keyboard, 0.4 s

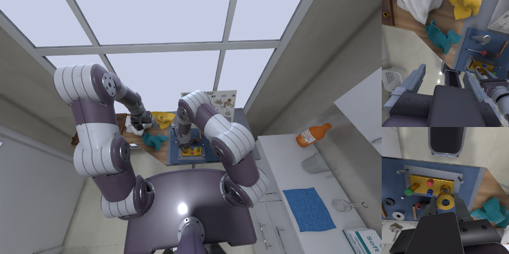R -38 800 346, 0 100 1, -94 0 -34, 42. L -256 631 397, 0 100 0, 100 0 8, 94. Base. Camera 920, 0 84 54, 100 0 0

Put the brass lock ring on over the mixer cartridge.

R> f9 x9
